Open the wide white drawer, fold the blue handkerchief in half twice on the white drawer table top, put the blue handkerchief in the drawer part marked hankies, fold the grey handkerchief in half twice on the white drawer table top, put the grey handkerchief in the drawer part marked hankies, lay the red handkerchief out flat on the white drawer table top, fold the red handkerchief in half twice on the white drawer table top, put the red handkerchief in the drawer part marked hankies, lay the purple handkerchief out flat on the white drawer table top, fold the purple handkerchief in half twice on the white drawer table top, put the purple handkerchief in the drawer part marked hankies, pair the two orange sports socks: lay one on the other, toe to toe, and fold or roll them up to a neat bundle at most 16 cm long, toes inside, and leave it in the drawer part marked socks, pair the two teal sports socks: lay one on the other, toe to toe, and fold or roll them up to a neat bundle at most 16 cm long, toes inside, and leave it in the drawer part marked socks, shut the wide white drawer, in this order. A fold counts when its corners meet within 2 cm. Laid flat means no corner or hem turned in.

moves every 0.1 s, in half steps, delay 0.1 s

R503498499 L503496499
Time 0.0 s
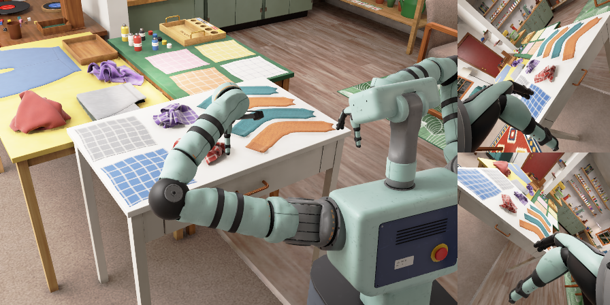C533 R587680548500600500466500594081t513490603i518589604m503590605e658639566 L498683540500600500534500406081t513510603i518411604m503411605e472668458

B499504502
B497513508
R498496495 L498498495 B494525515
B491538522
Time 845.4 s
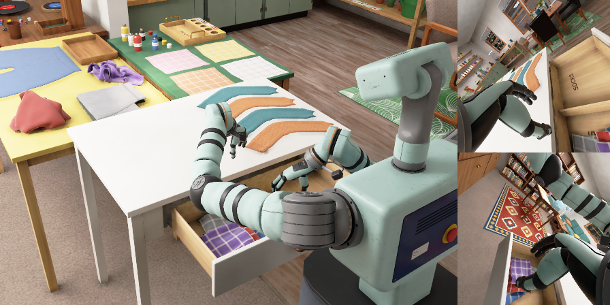C533 R552715526493600500400493497052t513507604i518571605m503571605e633720550 L517714583503600506456507410052t513493604i518428605m503429605e501685492

B500430500
B500430500
B500432500
B500434500
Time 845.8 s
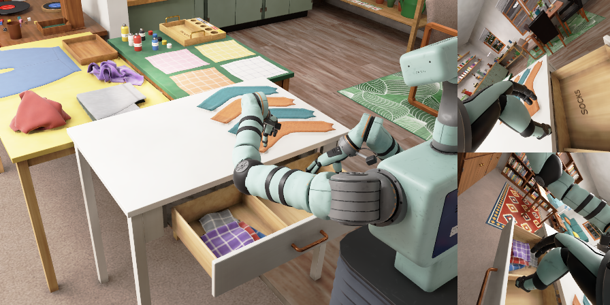C533 R578715543493600500400493497052t513507604i518571605m503571605e658720567 L543714601503600506456507410052t513493604i518428605m503428605e527685509

B500437499
B500440499
B500445500
B500451500
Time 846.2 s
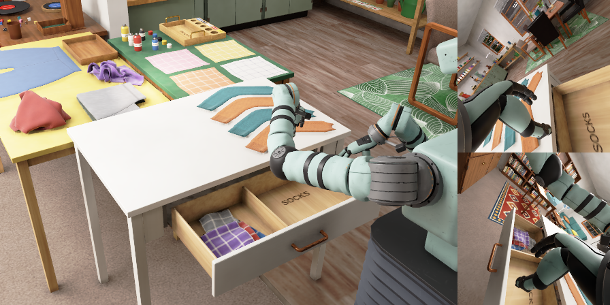C533 R599715557493600499400493497052t513507604i518571605m503571605e675720579 L563714615503600506456507410052t513493604i518428605m503428605e544685520

B500457500
B500463500
B500471500
B500478500
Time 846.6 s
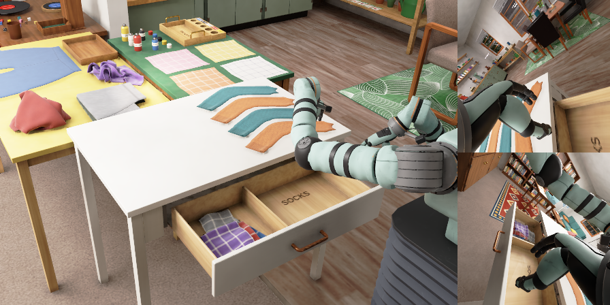C533 R615715568493600499400493497052t513507604i518571605m503571605e692720590 L580714625503600506456507410052t513493604i518428605m503428605e560685531

B500485500
B500493500
B501497501
B501496504
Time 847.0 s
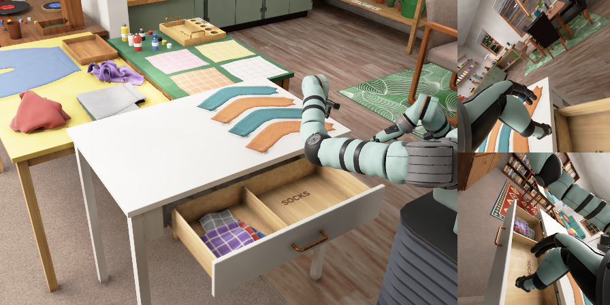C533 R621715572493600499400493497052t513507604i518571605m503571605e697720593 L586714629503600506456507410052t513493604i518428605m503428605e566685535

B502492507
B503487511
B504483514
B505479517
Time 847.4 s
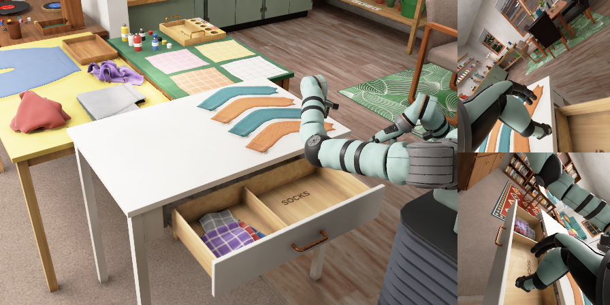C533 R621715573493600500400493495052t513507604i518571605m503571605e699720598 L584714630503600506458507409052t513493604i518428605m503429605e569685536

B506474521
B507470525
B508467528
B509464530
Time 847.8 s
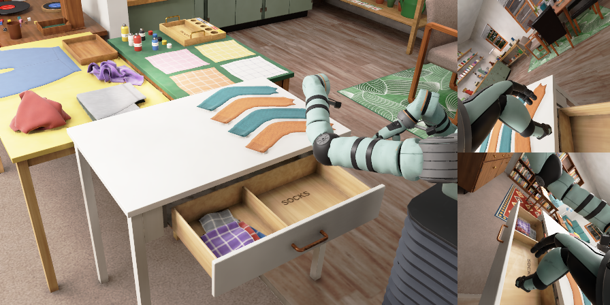C533 R625715578493600499401493488052t513507604i518571605m503571605e700720610 L585714633503600507465507407052t513493604i518428605m503428605e576685538

B509460533
B510456536
B512452539
B513450542
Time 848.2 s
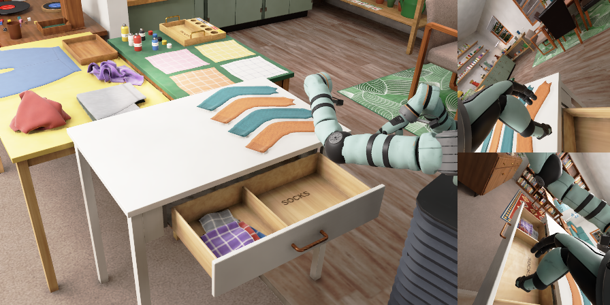C533 R630715587494600498403493478052t513507604i518571605m503571605e702720627 L584714636502600507475507404052t513493604i518428605m503428605e586685542

B514447544
B514444546
B515441549
B516439551
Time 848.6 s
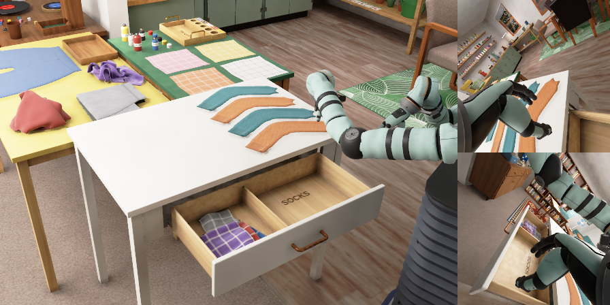C533 R635715599494600497407493464052t513507604i518571605m503571605e701720649 L583714642501600507488507401052t513493604i518428605m503428605e598685548

B517437552
B517435553
B517433555
B518432557
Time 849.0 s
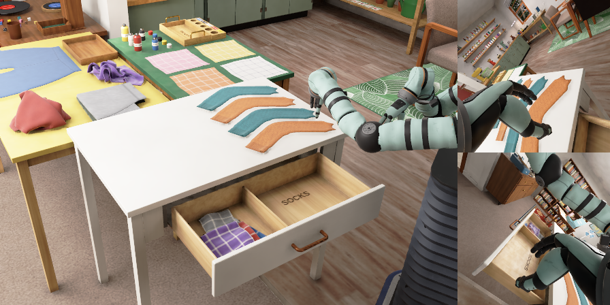C533 R639715613494600497413493452052t513507604i518571605m503571605e697720668 L581714647500600507502507400052t513493604i518428605m503428605e608685556

B519431558
B519430558
B519429559
B519428560
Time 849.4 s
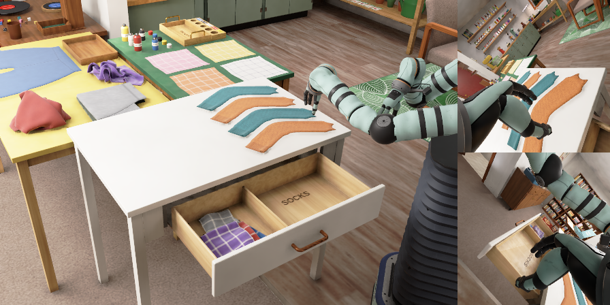C533 R641715629495600496423493437052t513507604i518571605m503571605e688720694 L578714654499600507520507402052t513493604i518428605m503428605e620685568

B519428560
B520428560
B520428559
B519429559
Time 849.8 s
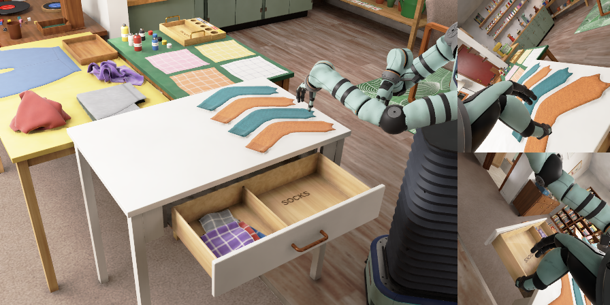C533 R640714647496600495436493424052t513507604i518571605m503571605e674720719 L573714659497600507538507408052t513493604i518428605m503429605e630685582

B519430559
B519430558
B518431557
B518433556
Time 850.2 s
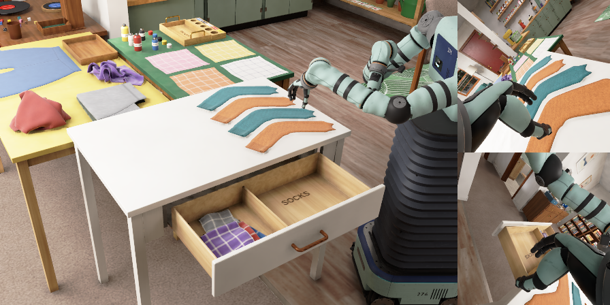C533 R635715664497600494450493413052t513507604i518571605m503571605e656720741 L567714664496600506554507416052t513493604i518428605m503428605e637685599

B517435554
B517436553
B516438551
B515441549
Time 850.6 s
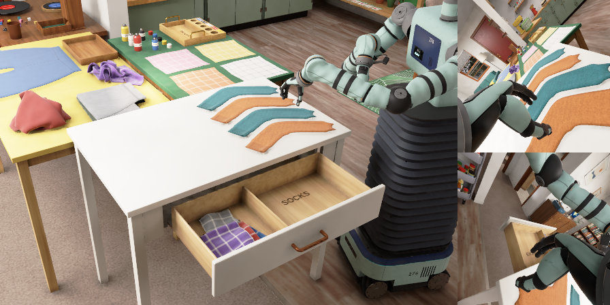C533 R628715679498600493466493406052t513507604i518571605m503571605e636720758 L561714667495600505567507426052t513493604i518428605m503428605e642685615

B515444547
B514445545
B513449542
B512452540
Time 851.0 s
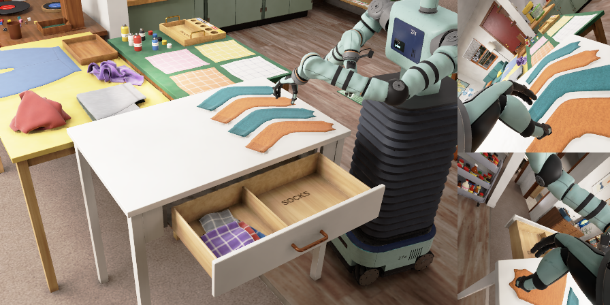C533 R620715690499600493480493402052t513507604i518571605m503571605e616720770 L556714669495600505577507437052t513493604i518428605m503428605e643685629

B511455538
B510458535
B509462531
B509465528
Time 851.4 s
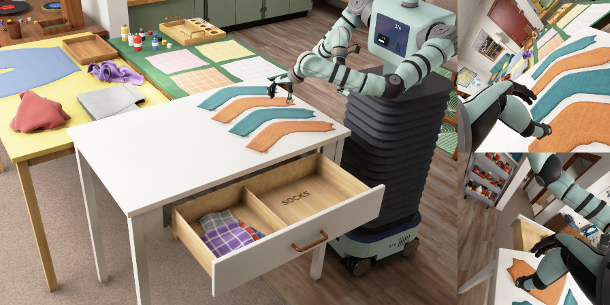C533 R613715698500600493491493401052t513507604i518571605m503571605e599720777 L551714670494600504584507446052t513493604i518428605m503428605e643685640

B508469525
B506473523
B505477519
B504481515
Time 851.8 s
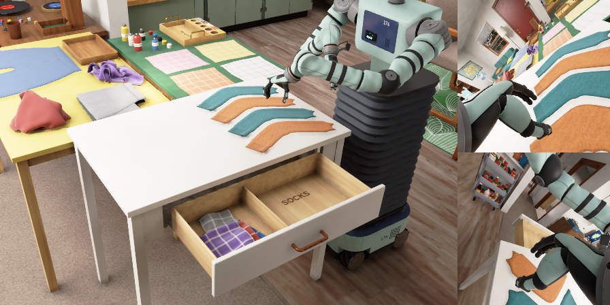C533 R606715704500600493499493400052t513507604i518571605m503571605e587720781 L548714670494600503588507453052t513493604i518428605m503428605e641685648

B503486512
B503490509
B502493505
hold
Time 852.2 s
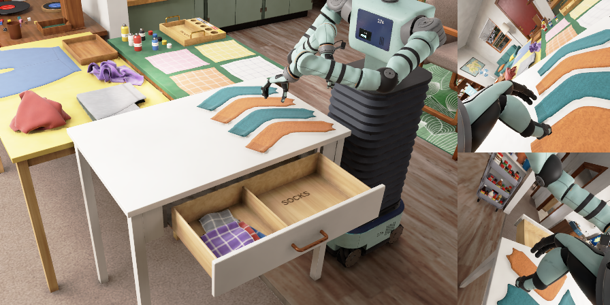C533 R604715706501600493503493400052t513507604i518571605m503571605e581720783 L546714670494600503590507457052t513493604i518428605m503428605e640685652

hold
hold
hold
hold
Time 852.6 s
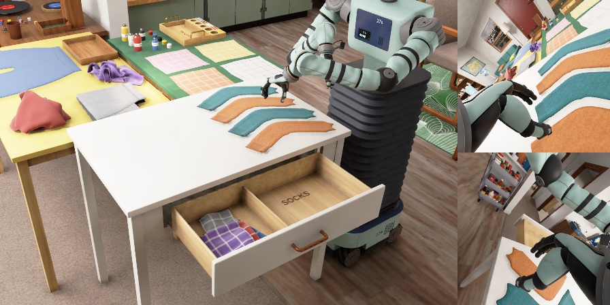C533 R604715706501600493503493400052t513507604i518571605m503571605e581720783 L546714670494600503590507457052t513493604i518428605m503428605e640685652

hold
Re490494502
Re456466512
Re426436519
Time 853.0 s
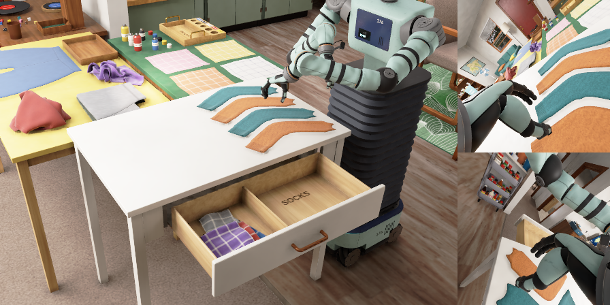C533 R604715706501600493503493400052t513507604i518571605m503571605e580720783 L546714670494600503590507457052t513493604i518428605m503428605e640685652

Re419418520
Re425410516
Re434404512
Re452418507
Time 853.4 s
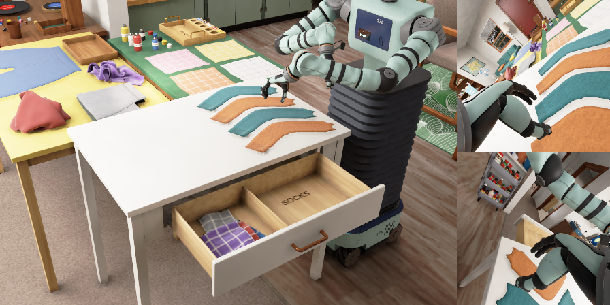C533 R604715706500600493503493400052t513507604i518571605m503571605e564703787 L546714670494600503590507457052t513493604i518428605m503428605e640685652

hold
hold
hold
B501498500
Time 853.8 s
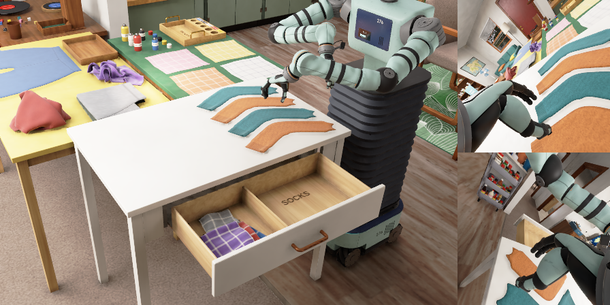C533 R604715706500600493503493400052t513507604i518571605m503571605e558693788 L546714670494600503590507457052t513493604i518428605m503428605e640685652

B503490499
B506478498
B510465498
B514454497
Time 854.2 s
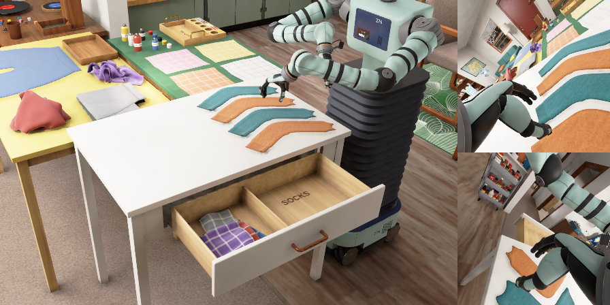C533 R601715708500600494503494400052t513507604i518571605m503571605e554693791 L543714672493600504590508456052t513493604i518428605m503429605e636685655

B516447496
B517445496
B516446496
B515451496
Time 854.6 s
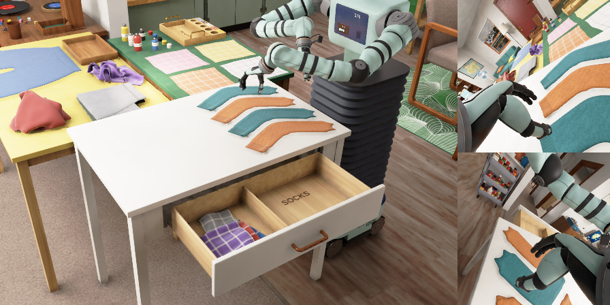C533 R581715725501600493502493400052t513507604i518571605m503571605e537693807 L523715691494600503589507455052t513493604i518428605m503428605e617685670

B512460497
B508471498
B504484499
hold
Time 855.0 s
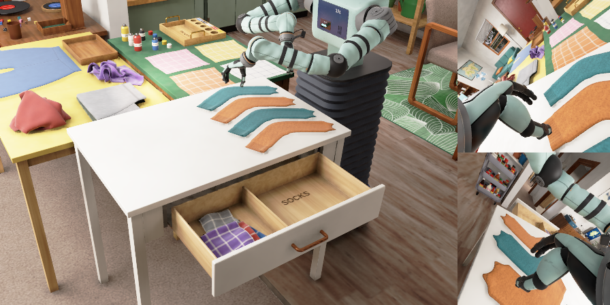C533 R566715738501600493501493400052t513507604i518571605m503571605e523693820 L508715704494600503589506455052t513493604i518428605m503428605e603685682

hold
hold
hold
hold
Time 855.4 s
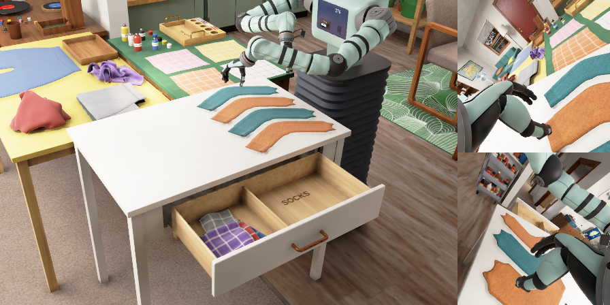C533 R567714738500600493501493400052t513507604i518571605m503571605e522693821 L508714703494600504589507455052t513493604i518428605m503429605e602685683

hold
hold
hold
hold
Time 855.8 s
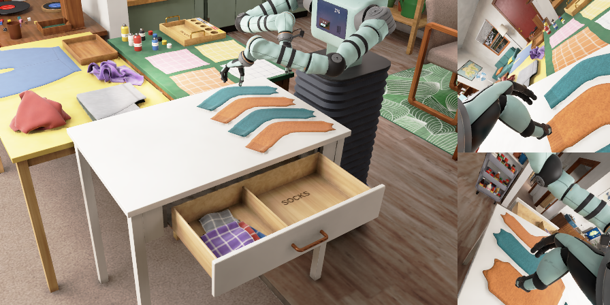C533 R565715739500600493501493400052t513507604i518571605m503571605e522693821 L507714704494600503589507455052t513493604i518428605m503428605e601685683

R503504499e493496501 L502504501
R500520500e483494498 L501520503e496516494
R499536502e476502495 L501538503e496532487
R499546502501500498500e477514493 L500548500501500498500e496544487
